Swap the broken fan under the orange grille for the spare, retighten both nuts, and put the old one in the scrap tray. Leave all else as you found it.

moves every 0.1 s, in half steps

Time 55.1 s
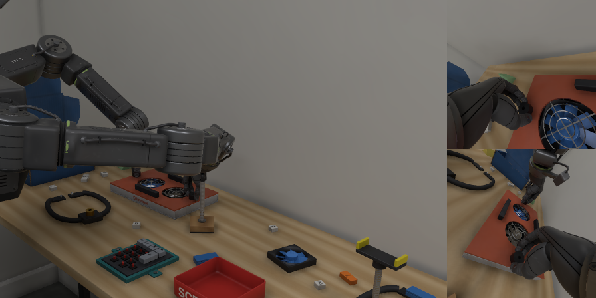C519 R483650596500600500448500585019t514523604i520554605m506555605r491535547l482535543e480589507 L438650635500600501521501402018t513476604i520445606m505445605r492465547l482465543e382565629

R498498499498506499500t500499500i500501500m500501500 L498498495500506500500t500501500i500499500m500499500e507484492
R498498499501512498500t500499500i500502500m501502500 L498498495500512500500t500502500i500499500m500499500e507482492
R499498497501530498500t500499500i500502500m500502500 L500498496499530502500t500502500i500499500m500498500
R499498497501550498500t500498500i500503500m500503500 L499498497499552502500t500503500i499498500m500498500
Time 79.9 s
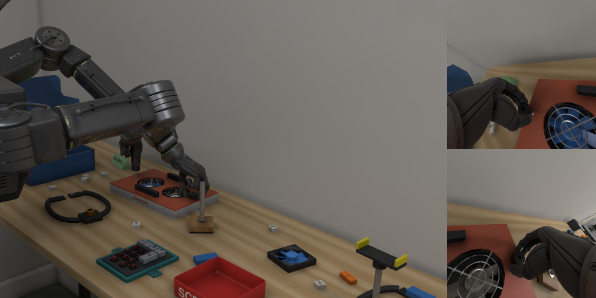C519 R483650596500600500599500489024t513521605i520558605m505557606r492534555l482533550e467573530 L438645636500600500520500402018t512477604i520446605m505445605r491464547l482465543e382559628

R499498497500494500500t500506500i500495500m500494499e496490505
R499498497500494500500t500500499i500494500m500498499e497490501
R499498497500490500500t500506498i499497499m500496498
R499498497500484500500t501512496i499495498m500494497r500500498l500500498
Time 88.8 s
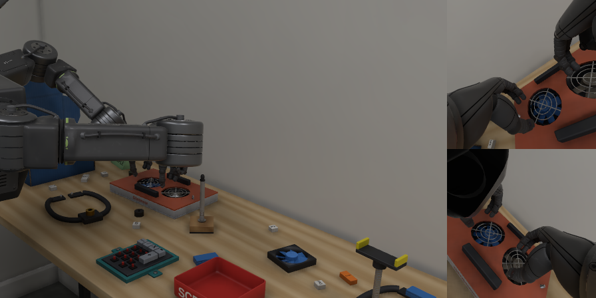C519 R465645606488598513545494589039t513514604i520565605m506565605r492534555l482533550e480586508 L443644626506599510451512414038t512486604i520435606m505435605r491466555l482467550e370570636

R506494489t500503500i499498500 L486496493500502500500t500497500
R517488478t500501500i500499500m500499500 L469496486503504499500t501500500i500501500
R531484473502504501500t500504500i500498500m500498500 L460496476505510498500t500497500i500502500m500502500
R541482477505508504500t500501500i500499500m500499500 L463496469506516496500t501492499i499505499m500505499r500500499l500500499
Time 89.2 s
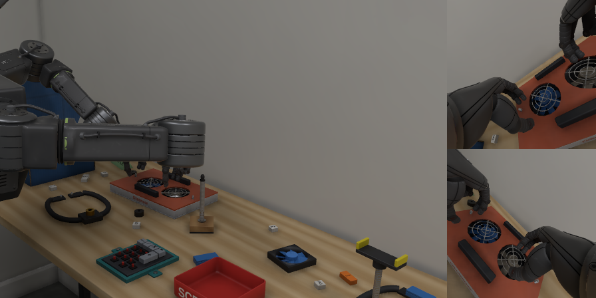C519 R468643604488598513546494589035t513516604i520563605m505563605r492534555l482533550e481585505 L440644624507599511449513415035t513485604i520437606m505437605r491466555l482467550e367569637

R546484492507514505500 L478494457506520496500t500499500i500501500m500501500r501500500l500500501
R543488510508518507500 L491494450507522494500i500499500l500500501e508496496
R542494531507522509500 L513496443506520496500r500500501
R537496548509526510500 L531496441505516498500e555492480
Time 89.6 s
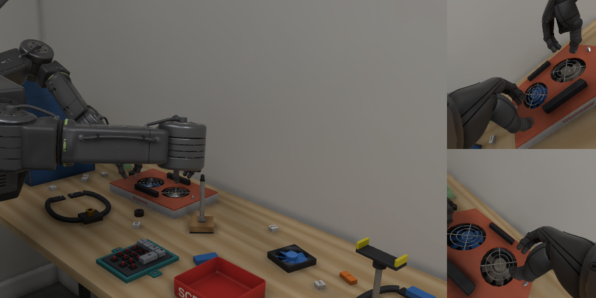C519 R475641605485597518554493584033t513517604i520562605m505562605r492534555l482533550e482586504 L437643617512598514440518422032t513483604i520438605m505438605r492466555l482467551e367569637

R526502567509526510500 L548496441503510499500l500500499e580478464
R510504581510522508500 L559496441e593464452
R493506576507514505500 L558496447e592454443
R483506562 L550496457e575460447
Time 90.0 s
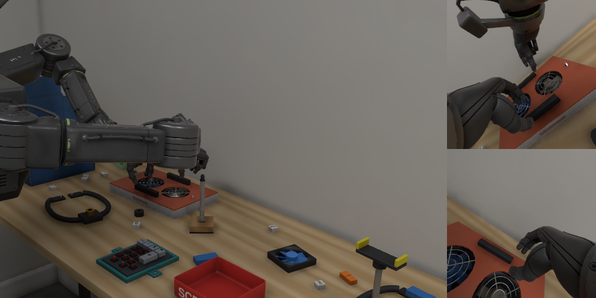C519 R478642619483595525565493575033t513517604i520562605m505562605r492534555l482533550e477589514 L448643606513598515436519425033t513484604i520438605m505438605r492466556l482467550e382564630

R483504539 L533496470e551472459
hold
hold
hold
R498498499
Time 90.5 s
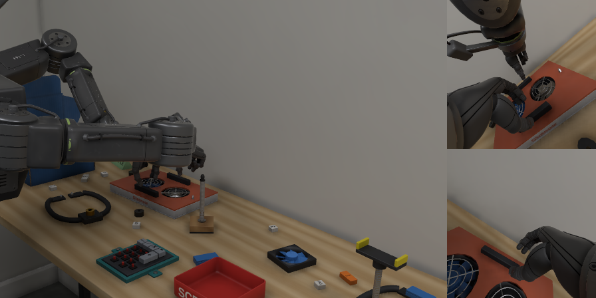C519 R477643622483595525566492575033t513517604i520562605m505562605r492534555l482533550e474589519 L451643603513598515436519425033t513484604i520438605m505438605r492466556l482467550e388560624

hold
Lt500502500i500498500m500499500
Lt500508502i500490502m500494501r500502506l501501502
Lt500516501i499484501m499486501r499496527l501502514
Lt501519500i498478499m498483501r497471544l498487535
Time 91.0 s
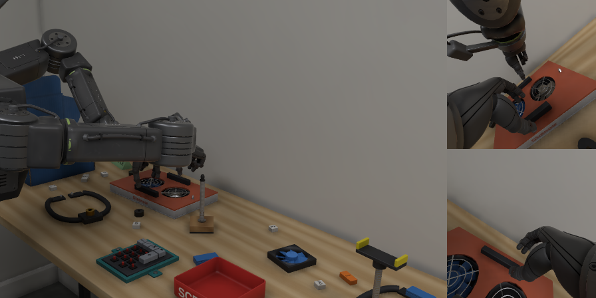C519 R477642623483595525566492575033t513517604i520562605m505562605r492534555l482533550e474589519 L451643603513598515436519425055t512494606i519425607m505428606r492467573l483470559e388561625

Lt500518498i498485498m498481500r497451539l494458538
Lt500513498m499485499r497448519l493447522
Li499496498r501473503
Li500497499r501488498l500483495
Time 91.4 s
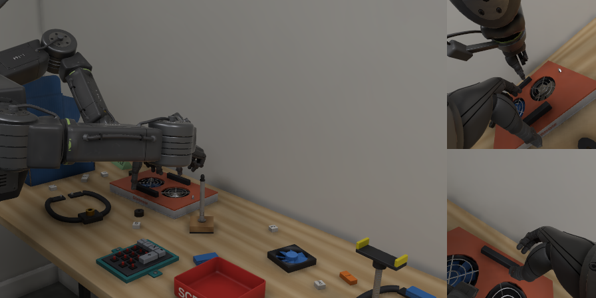C519 R477642623483595525566492575033t513517604i520562605m505562605r492534555l482533550e474589519 L451643603513598515436519425080t513510603i518413605m504411606r489415603l476418589e388561625

Lr501494499l500492496
hold
hold
R498502499t500501500i500499500m500498500 L500502500t500496501i500501501m500501500r500501500l500501501
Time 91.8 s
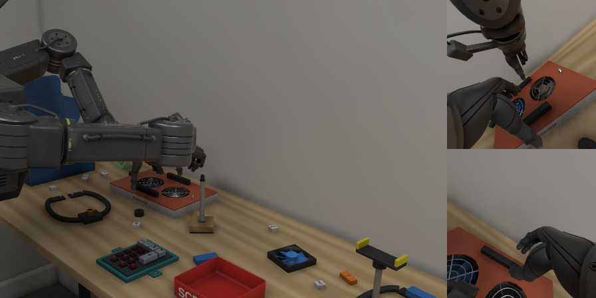C519 R477642623483595525566492575033t513517604i520562605m505562605r492534555l482533550e474589519 L451643603513598515436519425080t513510603i518411604m504411605r489410602l476413586e388561625

R498506499m500499500 L500504500t500489501i500507501m500507500r500507500l501506503
R498508499t500506499i500497500m500497499r500500499l500500499 L498508499t500484501i500512501m500512500r500512500l501509504
R498508499t500502500i500498500m500497500r500500501l501500500 L498508499t500487500i500510500m500511500r500511500l500508504
R499508497t500503500m500498500r500500501 L498510499t500489500i500506499m500511500r500511500l500507503
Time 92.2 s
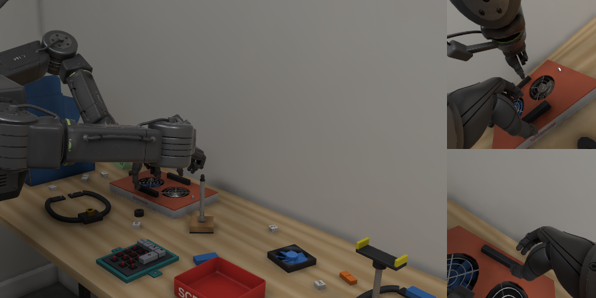C519 R477644623483595525566492575027t513520604i520560605m505559605r492534555l482533550e474590519 L451644604513598515436519425061t513496605i518423606m504421605r489421602l477421590e388561625

R499508497t500507499i500496499m500496499r500500499l500500499 L498508499t500488500i500507499m500512500r500511500l500510502
R499508497t500501500i500499500m500499500r500500499l499500500 L498508499t500487500i500511500m500512500r500511500l500514501
R498508499t500506499i500496500m500496499l500500499 L498508499t500489500i500511500m500512500r500512500l500511500
R498510499t500497501i500500501m500501501r500500501l500500501 L498510499t500497500i500512500r500511500l500508499
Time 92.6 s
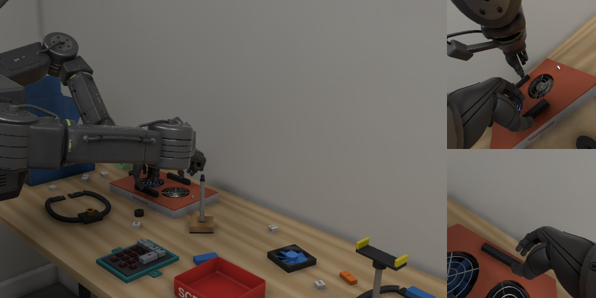C519 R477646623483595525566492575020t513524604i520557605m505556605r492534555l482533549e474591519 L451646604513598515436519425032t513481605i518435606m504437606r489436603l477436592e388563625

R498512499 L498512499t500497500i500505500m500506500r500505500l500503500
R499514497 L498514499i500506500m500504500r500504500l500503500
R499516497m500501500 L496516499t500497499i500502499m500502499
R499518497 L496518499t500499500i500502500m500501500
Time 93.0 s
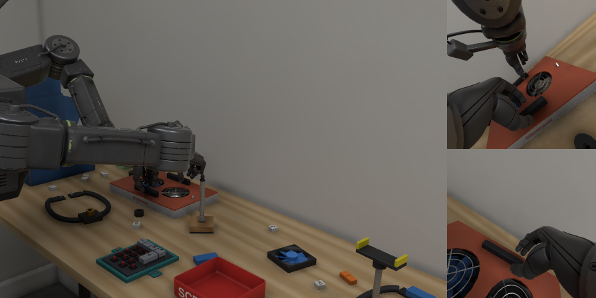C519 R477648623483595525566492575024t513521605i520557606m505558605r492534556l482533550e473593520 L451648604513598515436519425024t513479604i518442605m504442605r489441602l477440592e389565625

R498518499 L498518499i500501500
R498514499 L498514499
hold
hold
